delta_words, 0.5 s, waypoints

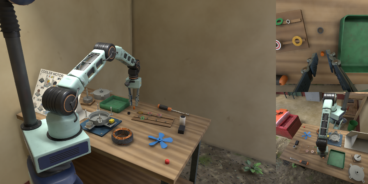R -31 688 1425, 0 100 0, -96 0 27, 28. Base. Camera 742, 0 39 92, 100 0 0

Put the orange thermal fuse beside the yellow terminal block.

R down 21 tipaway 0 B500500500
